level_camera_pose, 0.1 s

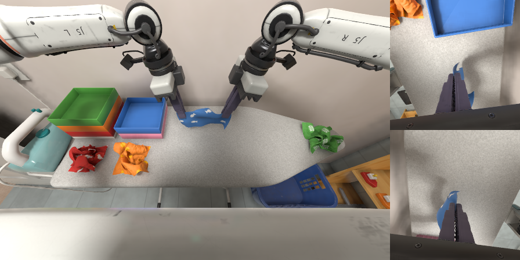R 107 337 308, -21 98 0, 0 0 -100, 3. L -45 339 307, 21 98 0, 1 0 100, 3. Base. Head 0 55. Camera 1342, 0 82 57, 100 0 0
R527584327479598500500500400003 L489585327521598500501500600003 B500500500 E500500

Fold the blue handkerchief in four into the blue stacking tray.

R527584325479598500500500400006 L488585325520598500500500600000
